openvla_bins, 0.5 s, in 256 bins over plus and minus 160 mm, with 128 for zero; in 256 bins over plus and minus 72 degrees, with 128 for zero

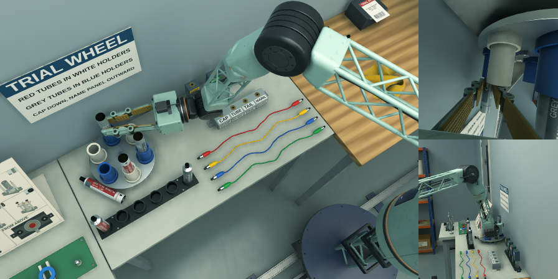R -333 -45 1180, -98 21 -2, 21 91 -37, 29. Base. Camera 2099, 4 -39 -92

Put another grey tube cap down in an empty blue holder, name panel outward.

128 128 128 128 128 128 64 128 128 128
